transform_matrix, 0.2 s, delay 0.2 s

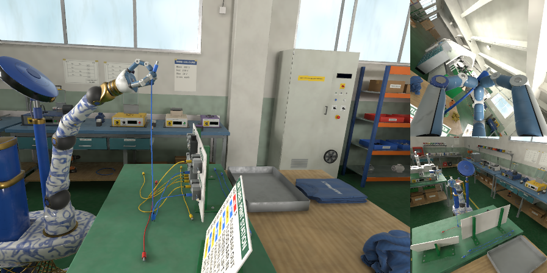R 559 -266 647, 88 -24 40, -42 -78 46, 6, tips 0 -10 132, 10 6 131, -9 6 133. Base. Camera 627 -1219 647, 13 96 -24, 99 -12 4
matrix: -0.206 -0.422 0.883 0.559 0.575 -0.782 -0.240 -0.266 0.792 0.458 0.403 0.647; gripper: 0.006; thumb: 0.000 -0.010 0.132; index: 0.010 0.006 0.131; middle: -0.009 0.006 0.133
base: 0.000 0.000 0.000

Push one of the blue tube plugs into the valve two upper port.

matrix: -0.222 -0.456 0.862 0.524 0.587 -0.768 -0.255 -0.289 0.778 0.450 0.438 0.665; gripper: 0.002; thumb: 0.000 -0.009 0.130; middle: -0.007 0.004 0.131
